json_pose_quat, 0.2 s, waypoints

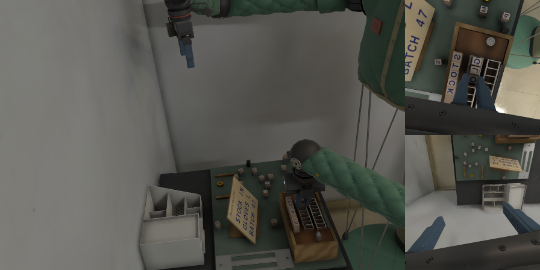R 746 -130 528, 0 0 -100, 0 100 0, 110. L 506 179 114, -4 -22 -98, -98 20 -1, 15. Camera 904 1076 961, -12 -85 -51, -97 21 -13
{"right": {"position": [0.746, -0.130, 0.528], "rotation": [0.001, 0.000, -1.000, 0.001], "gripper": 0.110}, "left": {"position": [0.506, 0.179, 0.114], "rotation": [0.084, 0.629, -0.770, 0.072], "gripper": 0.015}}

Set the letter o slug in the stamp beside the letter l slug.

{"left": {"position": [0.506, 0.179, 0.107], "gripper": 0.010}}
